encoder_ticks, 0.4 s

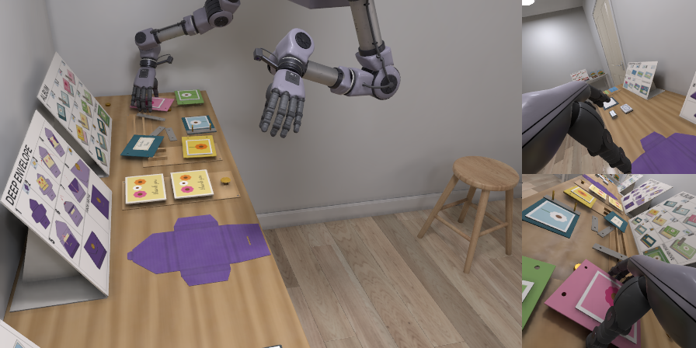R joints 10 39 54 78 -72 -92, 375 -514 16, -5 -1 -100, 53 85 -3, 96, tips 16 -14 122, 26 104 124, 5 104 124, -16 102 122, -41 107 100. L joints -27 6 138 -43 -74 78, 329 401 300, 45 18 -87, -30 -89 -34, 96, tips 15 12 123, 26 -105 124, 5 -106 125, -16 -106 122, -40 -102 103. Torso joints 683. Base. Camera 777 1281 752, -38 -77 -50, -90 43 3
2160,2490,2663,2933,1230,1001,96,16,-14,122,26,104,124,5,104,124,-16,102,122,-41,107,100,1740,2113,3613,1556,1211,2934,96,15,12,123,26,-105,124,5,-106,125,-16,-106,122,-40,-102,103,683,0,0,2048

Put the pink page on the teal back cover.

2135,2506,2714,2943,1228,1035,87,16,-4,124,26,103,125,5,104,124,-16,99,123,-41,108,100,1740,2114,3614,1556,1211,2934,96,15,12,123,26,-105,124,5,-106,125,-16,-106,122,-40,-102,103,683,0,0,2048
